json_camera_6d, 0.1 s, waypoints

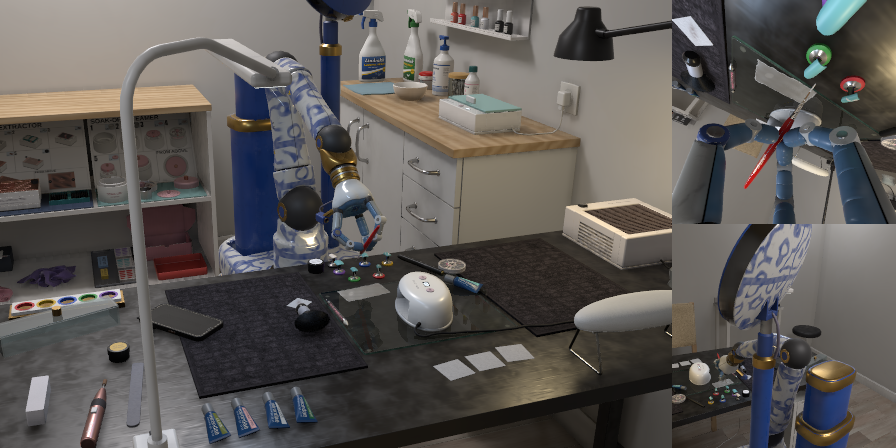R 64 51 1525, 28 89 -36, 92 -14 36, 4, tips 0 -15 132, 6 4 132, -6 4 132. Base. Camera 1418, 0 -94 -35
{"arm": {"position": [0.064, 0.051, 1.525], "rotation": [-0.275, 0.431, 0.860, 0.921, -0.138, 0.363], "gripper": 0.004, "thumb": [0.000, -0.015, 0.132], "index": [0.006, 0.004, 0.132], "middle": [-0.006, 0.004, 0.132]}, "base": [0.000, 0.000, 0.000]}

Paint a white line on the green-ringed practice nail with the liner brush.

{"arm": {"position": [0.062, 0.054, 1.529], "rotation": [-0.274, 0.430, 0.860, 0.922, -0.138, 0.363], "gripper": 0.000, "thumb": [0.000, -0.013, 0.130], "index": [0.002, 0.001, 0.130], "middle": [-0.003, 0.002, 0.129]}, "base": [0.000, 0.001, 0.000]}
